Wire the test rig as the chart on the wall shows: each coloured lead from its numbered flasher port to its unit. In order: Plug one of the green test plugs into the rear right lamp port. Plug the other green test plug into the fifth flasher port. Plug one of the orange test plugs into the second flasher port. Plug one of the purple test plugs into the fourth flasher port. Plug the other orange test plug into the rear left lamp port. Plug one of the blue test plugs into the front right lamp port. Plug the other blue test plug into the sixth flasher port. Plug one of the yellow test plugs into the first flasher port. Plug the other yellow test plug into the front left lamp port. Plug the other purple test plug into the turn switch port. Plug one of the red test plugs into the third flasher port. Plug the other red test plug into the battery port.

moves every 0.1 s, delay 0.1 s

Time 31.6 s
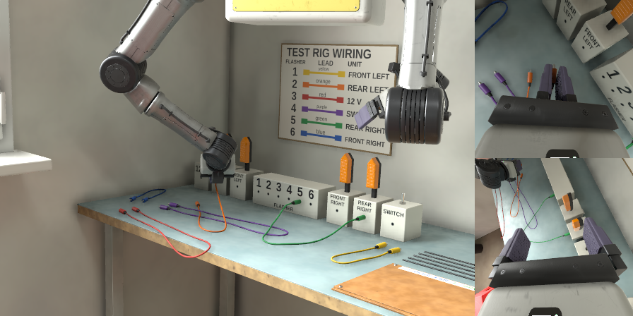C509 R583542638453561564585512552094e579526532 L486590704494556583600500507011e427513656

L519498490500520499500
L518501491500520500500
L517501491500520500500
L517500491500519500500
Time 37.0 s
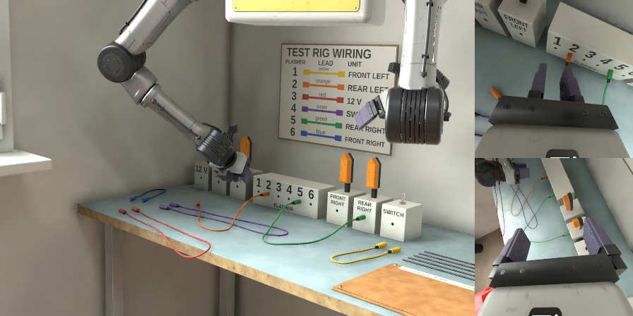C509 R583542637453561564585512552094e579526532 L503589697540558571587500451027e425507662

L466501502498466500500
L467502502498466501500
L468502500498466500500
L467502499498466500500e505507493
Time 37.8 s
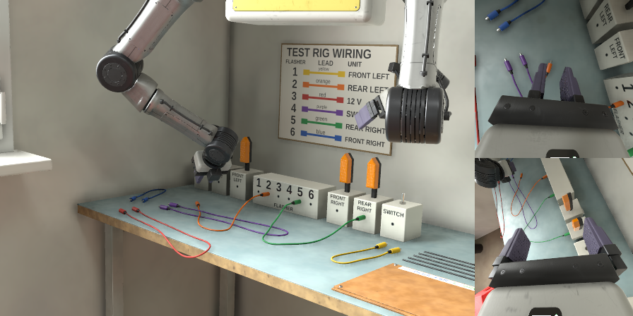C509 R584542638453561564585512552094e578526532 L474590697466562570590500544027e426512653

L469509497498470499500
L476516498499477499500
L486517498500485499500
L494509499500493500500
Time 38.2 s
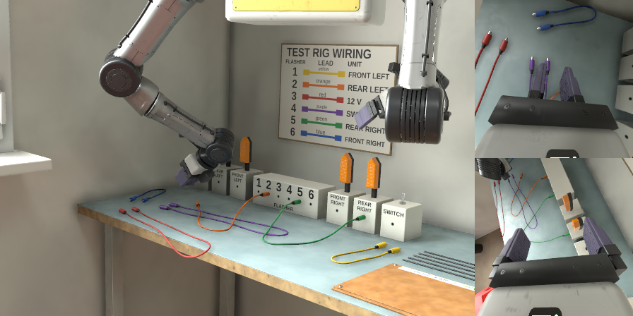C509 R583542638453561564585512552094e578526532 L461594696441565548563500577027e428515651

hold
hold
hold
L496512504503501504500
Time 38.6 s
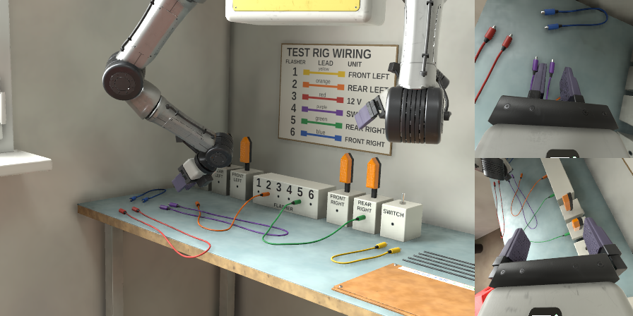C509 R584542638453561564585512552094e578526532 L460596696438565545558500581027e429516650

L492523508506501508500
L492526508505500507500
L492522506
L493516505
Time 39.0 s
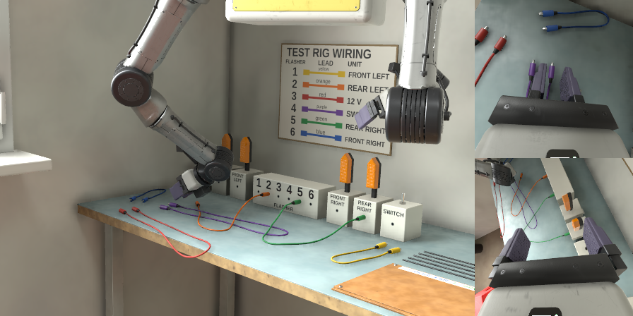C509 R584542637453561564585512552094e578526532 L457604698433557548559500581027e435521650

L495511503
L498506501
hold
L500500500
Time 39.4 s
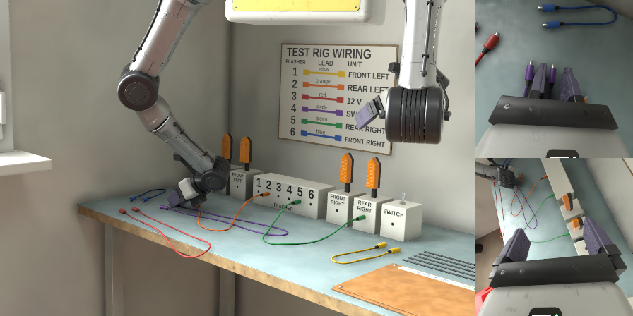C509 R584542638453561564585512552094e578526532 L455609700433556548559500581027e438523650

hold
L500500500500500500473
hold
L500500500
hold
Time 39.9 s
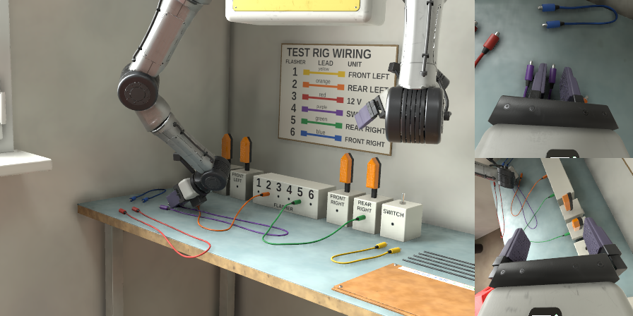C509 R584542638453561564585512552094e578526532 L455609700433556548559500581022e438523650

hold
hold
L500498500
L501489500
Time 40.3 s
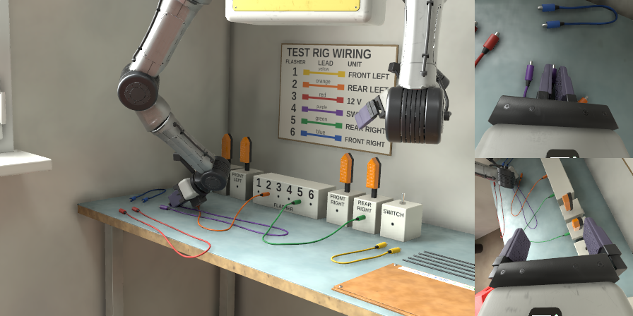C509 R584542638453561564585512552094e578526532 L455609700433556549559500581011e438523650

L501479500
L503467499500502500500
L509460497500505500500
L519464495500515500500
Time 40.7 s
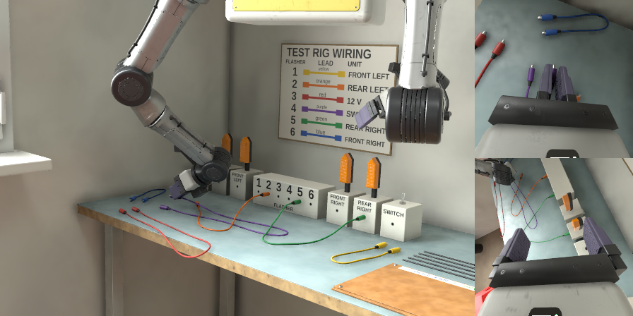C509 R584542638453561564585512552094e579526532 L456600699434557549560500580011e432519650

L530475492501525501500
L537488489501530500500
L542497488500531500500
L544500487500532500500
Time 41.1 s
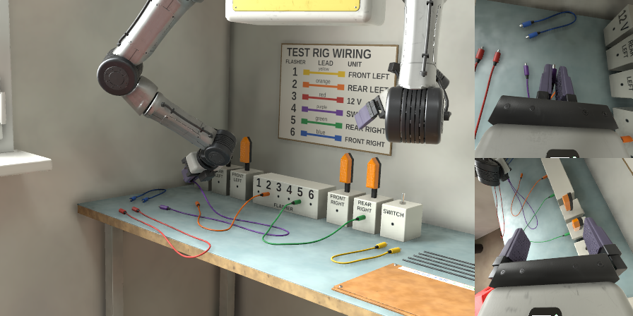C509 R583542638453561564585512552094e579526532 L465589697448556565578500563011e426514651

L546500485500532500500
L547500484500532499500e504501507
L548501484500532499500e506502509
L548501484500532500500e506502508
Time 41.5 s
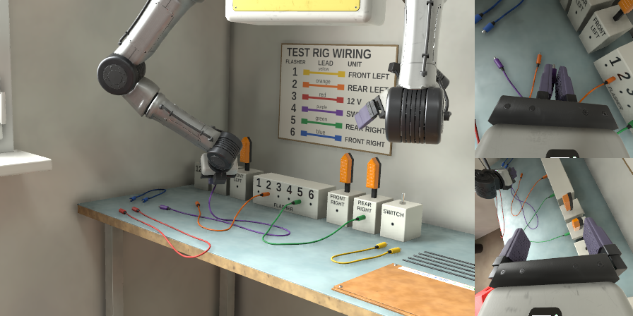C509 R583542637453561564585512552094e578526532 L487589690487556582599500515011e427514653

L546501483500531500500e506501508
L544501483500532499500e506499511
L542501484500532499500
L541504488500532500500
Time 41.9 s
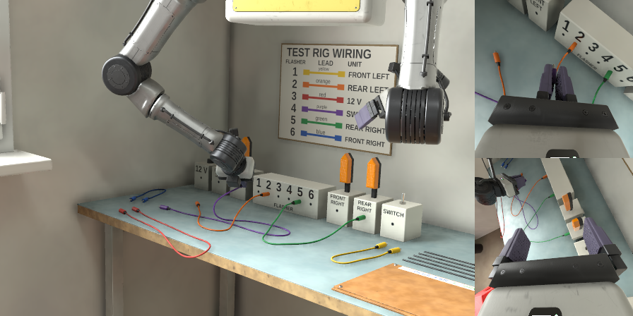C509 R584542637453561564585512552094e578526532 L506589683525556579595500470011e430515656

L542509492500530500500
L540516502500524500500
L535521511499516500500
L526520514499508500500
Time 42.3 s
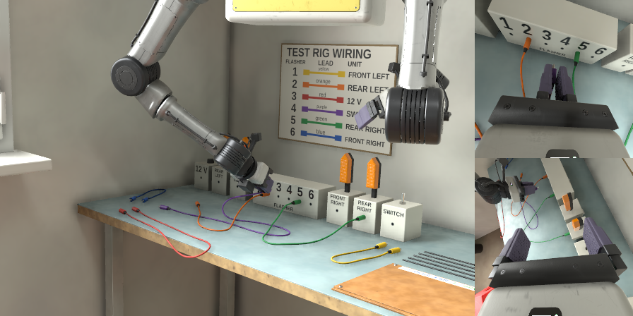C509 R583542638453561564585512552094e578526532 L523593680555556562575500434011e436516662

L517515511
L508508506
L502502502500500500500
hold
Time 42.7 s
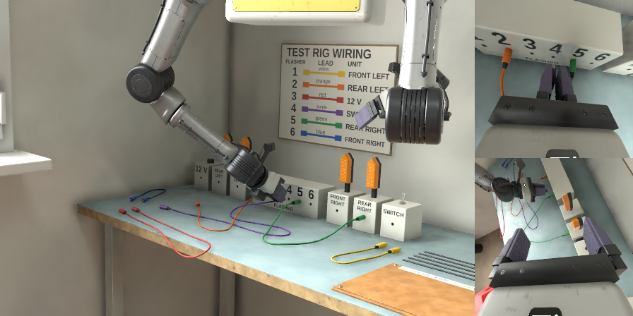C509 R584542637453561564585512552094e578526532 L532600685559556558570500428011e443519664

hold
L501502503
L503503505
L504502506
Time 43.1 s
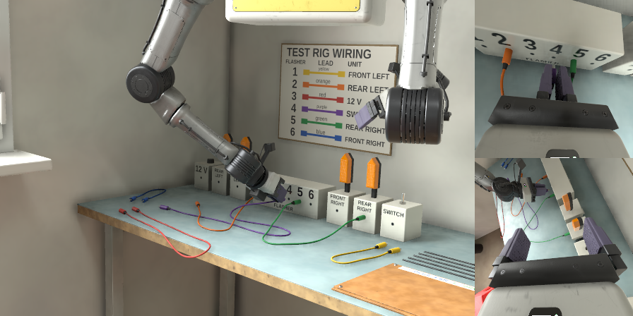C509 R584542637453561564585512552094e578526532 L532600686559556558570500428011e443519664

L504500504
L503500504
L504500504
L504500504
